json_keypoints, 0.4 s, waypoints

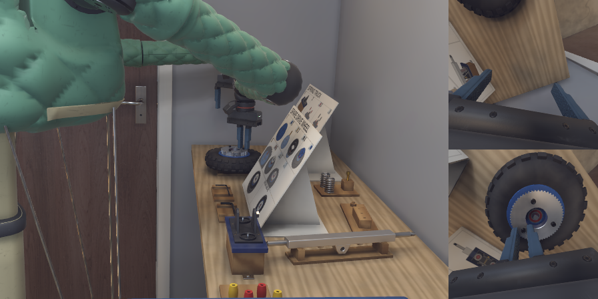R 791 274 94, 1 -1 -100, -43 90 -1, 15. L 886 488 181, 0 0 -100, -41 91 0, 110. Base. Camera -413 -1347 591, 55 80 -25, 83 -56 3
{"right": {"points": [790.4, 274.6, 214.0, 798.5, 257.9, 94.2, 783.5, 289.8, 93.9]}, "left": {"points": [886.2, 488.1, 301.3, 859.6, 547.4, 181.2, 913.4, 429.0, 181.3]}, "base": [0.0, 0.0, 0.000]}

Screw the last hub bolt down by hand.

{"right": {"points": [791.2, 275.2, 214.1, 807.8, 269.1, 94.1, 774.3, 280.0, 94.1]}, "left": {"points": [886.2, 487.6, 301.4, 859.6, 547.0, 181.5, 913.4, 428.7, 181.4]}, "base": [-0.3, -0.6, 0.001]}
